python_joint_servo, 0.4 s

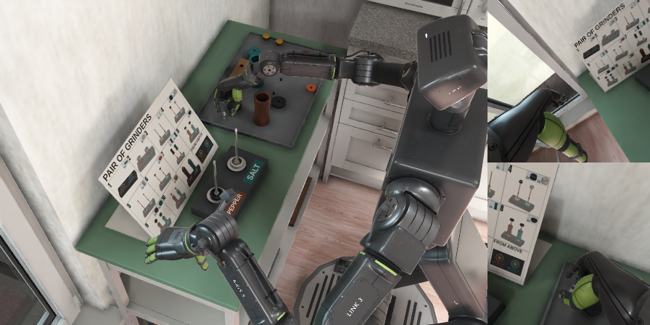R joints 42 37 -40 74 55 -49 27, 626 -240 846, 5 37 -93, 100 -4 4, 14, tips 15 27 124, 16 68 126, 6 44 74, -10 40 66, -21 39 60. L joints 32 59 -9 114 56 -90 25, 475 369 1025, 0 0 -100, -100 0 0, 96, tips 15 12 123, 21 -106 124, 4 -106 125, -13 -107 122, -28 -104 102. Torso joints 438. Base. Camera 135 848 2085, 23 -58 -78, -93 -36 0
right.servo_j([0.737, 0.649, -0.690, 1.289, 0.952, -0.857, 0.465])
right.gripper.move(0.014)
right.move_thumb(0.015, 0.027, 0.124)
right.move_index(0.016, 0.068, 0.126)
right.move_middle(0.006, 0.044, 0.074)
right.move_ring(-0.010, 0.040, 0.066)
right.move_little(-0.021, 0.039, 0.060)
left.servo_j([0.552, 1.031, -0.151, 1.982, 0.980, -1.572, 0.428])
left.gripper.move(0.096)
left.move_thumb(0.015, 0.012, 0.123)
left.move_index(0.021, -0.106, 0.124)
left.move_middle(0.004, -0.106, 0.125)
left.move_ring(-0.013, -0.107, 0.122)
left.move_little(-0.028, -0.104, 0.102)
torso.move(0.438)
base.move(0.000, 0.000, 0.000)

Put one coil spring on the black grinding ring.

right.servo_j([0.751, 0.625, -0.680, 1.154, 1.001, -0.796, 0.363])
right.gripper.move(0.016)
right.move_thumb(0.015, 0.025, 0.124)
right.move_ring(-0.010, 0.040, 0.067)
right.move_little(-0.021, 0.040, 0.059)
left.servo_j([0.551, 1.032, -0.151, 1.983, 0.980, -1.572, 0.428])
